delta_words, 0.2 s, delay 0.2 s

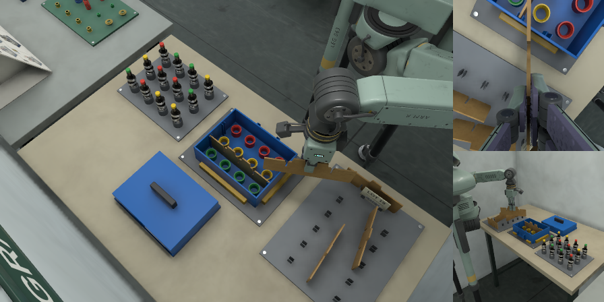R 166 730 357, 1 100 0, 19 0 98, 2. Base. Camera 890, -2 88 47, 100 2 0

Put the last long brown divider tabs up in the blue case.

R left 68 down 3 away 60 cw 18 close 2 B500500500
